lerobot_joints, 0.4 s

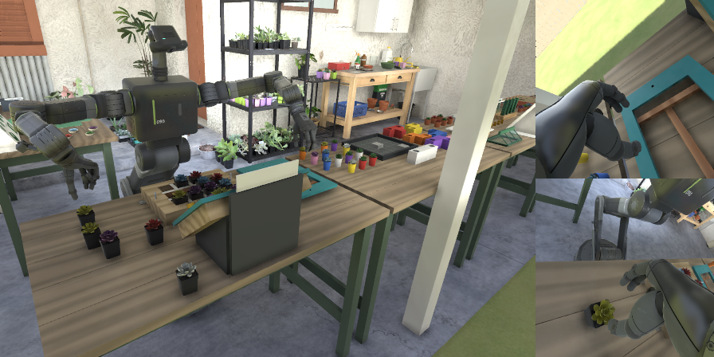R joints 103 65 -99 73 123 -112 -125, 405 -427 128, 1 0 -100, -74 67 -1, 57, tips 15 11 125, 24 83 126, 6 83 126, -10 40 66, -22 39 59. L joints 124 67 -117 98 80 -56 35, 543 383 166, 1 -1 -100, -100 0 -1, 57, tips 15 -11 124, 23 -83 125, 6 -82 125, -10 -40 66, -21 -39 60. Torso joints 230. Base. Camera 1521 -560 627, -72 56 -41, 61 80 3
{"right_j1.pos": 103.2, "right_j2.pos": 64.8, "right_j3.pos": -98.9, "right_j4.pos": 72.6, "right_j5.pos": 123.4, "right_j6.pos": -111.7, "right_j7.pos": -124.7, "right_grip.pos": 60, "right_thumb_x.pos": 15.5, "right_thumb_y.pos": 10.5, "right_thumb_z.pos": 124.6, "right_index_x.pos": 24.1, "right_index_y.pos": 83.3, "right_index_z.pos": 125.7, "right_middle_x.pos": 5.8, "right_middle_y.pos": 82.5, "right_middle_z.pos": 125.8, "right_ring_x.pos": -9.8, "right_ring_y.pos": 40.0, "right_ring_z.pos": 65.8, "right_little_x.pos": -21.6, "right_little_y.pos": 39.2, "right_little_z.pos": 59.0, "left_j1.pos": 124.0, "left_j2.pos": 67.5, "left_j3.pos": -117.0, "left_j4.pos": 98.3, "left_j5.pos": 80.1, "left_j6.pos": -55.8, "left_j7.pos": 34.9, "left_grip.pos": 59, "left_thumb_x.pos": 14.7, "left_thumb_y.pos": -10.6, "left_thumb_z.pos": 124.5, "left_index_x.pos": 23.5, "left_index_y.pos": -82.8, "left_index_z.pos": 125.1, "left_middle_x.pos": 6.0, "left_middle_y.pos": -82.3, "left_middle_z.pos": 125.3, "left_ring_x.pos": -9.6, "left_ring_y.pos": -39.9, "left_ring_z.pos": 66.1, "left_little_x.pos": -21.1, "left_little_y.pos": -38.6, "left_little_z.pos": 59.9, "t1.pos": 230.4, "forward.pos": 0.0, "left.pos": 0.0, "turn_left.pos": 0.0}

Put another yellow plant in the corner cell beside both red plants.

{"right_j1.pos": 103.3, "right_j2.pos": 65.0, "right_j3.pos": -98.9, "right_j4.pos": 73.2, "right_j5.pos": 123.4, "right_j6.pos": -111.7, "right_j7.pos": -124.3, "right_grip.pos": 60, "right_thumb_x.pos": 15.5, "right_thumb_y.pos": 10.8, "right_thumb_z.pos": 124.6, "right_index_x.pos": 24.1, "right_index_y.pos": 82.7, "right_index_z.pos": 125.7, "right_middle_x.pos": 5.8, "right_middle_y.pos": 81.9, "right_middle_z.pos": 125.8, "right_ring_x.pos": -9.8, "right_ring_y.pos": 40.2, "right_ring_z.pos": 65.2, "right_little_x.pos": -21.5, "right_little_y.pos": 39.2, "right_little_z.pos": 59.0, "left_j1.pos": 124.2, "left_j2.pos": 67.8, "left_j3.pos": -117.0, "left_j4.pos": 98.6, "left_j5.pos": 80.1, "left_j6.pos": -55.9, "left_j7.pos": 34.8, "left_grip.pos": 59, "left_thumb_x.pos": 14.7, "left_thumb_y.pos": -10.9, "left_thumb_z.pos": 124.5, "left_index_x.pos": 23.4, "left_index_y.pos": -82.9, "left_index_z.pos": 125.1, "left_middle_x.pos": 6.0, "left_middle_y.pos": -82.5, "left_middle_z.pos": 125.3, "left_ring_x.pos": -9.7, "left_ring_y.pos": -40.0, "left_ring_z.pos": 65.5, "left_little_x.pos": -20.9, "left_little_y.pos": -38.6, "left_little_z.pos": 59.9, "t1.pos": 230.2, "forward.pos": 2.7, "left.pos": -1.8, "turn_left.pos": 0.0}
